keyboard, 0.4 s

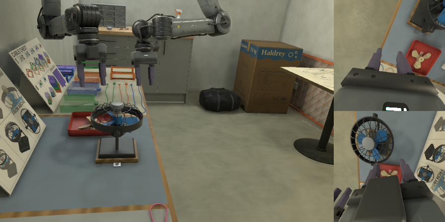R -224 276 876, 11 97 -20, -88 0 -48, 58. L -65 325 1081, 11 96 -25, -92 0 -39, 43. Base. Camera 514, 3 38 93, 100 -7 0

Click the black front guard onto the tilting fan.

R> a33 r1 w13 e6
